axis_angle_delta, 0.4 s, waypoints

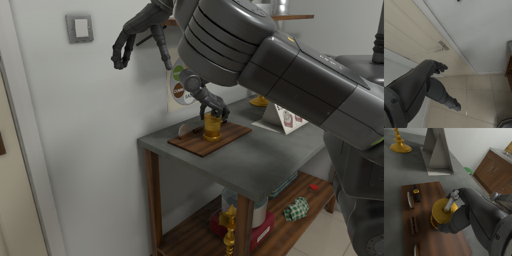R 447 -436 115, 13 -33 -93, -94 -35 0, 71, tips 15 6 124, 24 92 126, 6 91 125, -10 43 56, -22 42 51. L 531 32 410, 0 0 -100, -100 0 0, 96, tips 15 12 123, 21 -106 124, 4 -106 125, -13 -107 122, -28 -104 102. Base. Camera 251 674 530, 23 -89 -38, -97 -25 0

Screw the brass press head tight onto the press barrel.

right position: 0.2 -0.1 -0.3; rotation: 0.00 0.01 -1.00 43.0; gripper: 5.6; thumb: 0.1 2.6 -0.3; index: -0.2 -1.1 0.1; middle: 0.0 -1.3 -0.2; ring: 0.0 0.0 0.0; little: 0.0 0.0 0.0
left position: 0.1 -0.1 0.0; rotation: 0.55 0.80 -0.24 0.1
base: 0.0 0.0 0.0
